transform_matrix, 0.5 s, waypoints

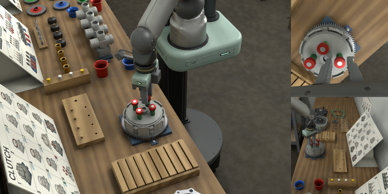R 351 -294 108, -1 0 -100, -74 67 1, 30. Base. Camera 1284 -608 1024, -69 23 -68, 36 93 -5
matrix: -0.670 -0.742 -0.007 0.351 -0.742 0.670 0.001 -0.294 0.005 0.006 -1.000 0.108; gripper: 0.030
base: 0.000 0.000 0.000

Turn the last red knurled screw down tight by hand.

matrix: 0.421 -0.907 -0.001 0.351 -0.907 -0.421 -0.002 -0.294 0.001 0.002 -1.000 0.108
